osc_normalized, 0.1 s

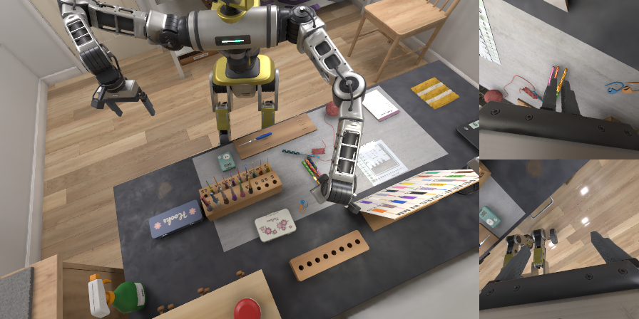R 323 -336 254, 0 0 -100, 0 -100 0, 110. L 495 317 41, -46 6 -89, 49 -82 -30, 10. Base. Camera 822 113 835, -47 -12 -87, -6 99 -10

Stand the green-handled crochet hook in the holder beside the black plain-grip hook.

[0.000, 0.000, 0.000, 0.000, 0.000, 0.000, -1.00, -0.023, -0.014, -0.041, 0.000, 0.000, 0.000, 0.82, 0.000, 0.000, 0.000]
